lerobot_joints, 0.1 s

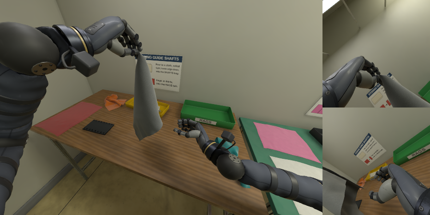R joints 45 60 -66 139 -16 -46 166, 489 -78 1049, 42 90 -9, 91 -42 0, 40, tips 15 19 124, 21 75 125, 4 74 125, -12 75 122, -28 77 109. L joints 85 41 -36 125 49 -65 36, 508 78 1343, 75 -39 -54, -38 40 -83, 0, tips 15 -47 121, 21 -59 126, 3 -53 124, -13 -50 122, -28 -52 110. Torso joints 655. Base. Head 0 34. Camera 139 0 1385, 83 0 -56, 0 -100 0
{"right_j1.pos": 44.6, "right_j2.pos": 60.0, "right_j3.pos": -65.6, "right_j4.pos": 138.7, "right_j5.pos": -15.5, "right_j6.pos": -45.7, "right_j7.pos": 165.8, "right_grip.pos": 42, "right_thumb_x.pos": 14.9, "right_thumb_y.pos": 19.2, "right_thumb_z.pos": 124.3, "right_index_x.pos": 20.8, "right_index_y.pos": 74.7, "right_index_z.pos": 125.1, "right_middle_x.pos": 4.0, "right_middle_y.pos": 74.3, "right_middle_z.pos": 125.0, "right_ring_x.pos": -12.3, "right_ring_y.pos": 74.8, "right_ring_z.pos": 121.5, "right_little_x.pos": -27.9, "right_little_y.pos": 77.5, "right_little_z.pos": 108.8, "left_j1.pos": 84.6, "left_j2.pos": 40.9, "left_j3.pos": -36.0, "left_j4.pos": 124.6, "left_j5.pos": 49.0, "left_j6.pos": -65.3, "left_j7.pos": 36.0, "left_grip.pos": 0, "left_thumb_x.pos": 15.1, "left_thumb_y.pos": -47.2, "left_thumb_z.pos": 121.1, "left_index_x.pos": 21.1, "left_index_y.pos": -58.7, "left_index_z.pos": 125.9, "left_middle_x.pos": 3.1, "left_middle_y.pos": -52.5, "left_middle_z.pos": 124.5, "left_ring_x.pos": -12.6, "left_ring_y.pos": -50.0, "left_ring_z.pos": 121.8, "left_little_x.pos": -27.5, "left_little_y.pos": -51.7, "left_little_z.pos": 109.6, "t1.pos": 654.9, "forward.pos": 0.0, "left.pos": 0.0, "turn_left.pos": 0.0, "pan.pos": -0.1, "tilt.pos": 34.0}

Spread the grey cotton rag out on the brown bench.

{"right_j1.pos": 44.6, "right_j2.pos": 60.0, "right_j3.pos": -65.5, "right_j4.pos": 138.7, "right_j5.pos": -15.3, "right_j6.pos": -45.6, "right_j7.pos": 165.6, "right_grip.pos": 42, "right_thumb_x.pos": 15.0, "right_thumb_y.pos": 19.1, "right_thumb_z.pos": 124.3, "right_index_x.pos": 20.8, "right_index_y.pos": 74.9, "right_index_z.pos": 125.1, "right_middle_x.pos": 4.0, "right_middle_y.pos": 74.3, "right_middle_z.pos": 125.1, "right_ring_x.pos": -12.3, "right_ring_y.pos": 75.5, "right_ring_z.pos": 121.5, "right_little_x.pos": -27.7, "right_little_y.pos": 78.2, "right_little_z.pos": 108.8, "left_j1.pos": 84.6, "left_j2.pos": 40.9, "left_j3.pos": -36.0, "left_j4.pos": 124.6, "left_j5.pos": 49.0, "left_j6.pos": -65.3, "left_j7.pos": 36.0, "left_grip.pos": 0, "left_thumb_x.pos": 18.5, "left_thumb_y.pos": -68.7, "left_thumb_z.pos": 109.2, "left_index_x.pos": 19.5, "left_index_y.pos": -40.1, "left_index_z.pos": 118.5, "left_middle_x.pos": 4.7, "left_middle_y.pos": -45.5, "left_middle_z.pos": 121.2, "left_ring_x.pos": -12.6, "left_ring_y.pos": -50.0, "left_ring_z.pos": 121.8, "left_little_x.pos": -27.5, "left_little_y.pos": -51.6, "left_little_z.pos": 109.6, "t1.pos": 655.0, "forward.pos": 0.0, "left.pos": 0.0, "turn_left.pos": 0.0, "pan.pos": -0.1, "tilt.pos": 34.1}
